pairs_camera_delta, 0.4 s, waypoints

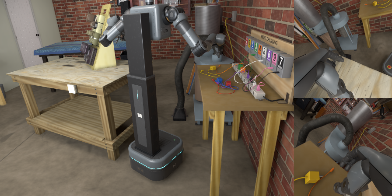R 637 -388 1882, 25 77 59, 16 -63 76, 44, tips 17 17 123, 26 77 125, 6 77 125, -13 40 67. L -252 -558 2121, -3 97 22, -88 8 -47, 71, tips 17 13 122, 29 -104 124, 6 -44 75, -13 -40 67. Base. Camera 1438, -8 -92 -39

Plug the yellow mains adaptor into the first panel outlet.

R: position x=-7 y=-1 z=+27 rotation rx=-5.4 ry=-5.7 rz=-27.4 grip=+1 thumb thumb_x=+0 thumb_y=+0 thumb_z=+0 index index_x=+0 index_y=+0 index_z=+0 middle middle_x=+0 middle_y=+0 middle_z=+0 ring ring_x=+0 ring_y=+0 ring_z=+0 | L: position x=+0 y=+0 z=+0 thumb thumb_x=+0 thumb_y=+0 thumb_z=+0 index index_x=+0 index_y=-2 index_z=+0 middle middle_x=+0 middle_y=+0 middle_z=+0 ring ring_x=+0 ring_y=+0 ring_z=+0
